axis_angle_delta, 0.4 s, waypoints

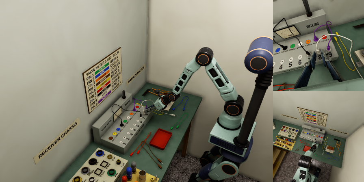R 599 88 118, 70 7 -71, 10 -99 0, 23. Base. Camera -104 1265 1226, 47 -68 -56, -83 -56 0

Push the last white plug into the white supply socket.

position: -4.7 -3.3 4.9; rotation: -0.39 0.92 0.09 23.4
base: 0.0 0.0 0.0
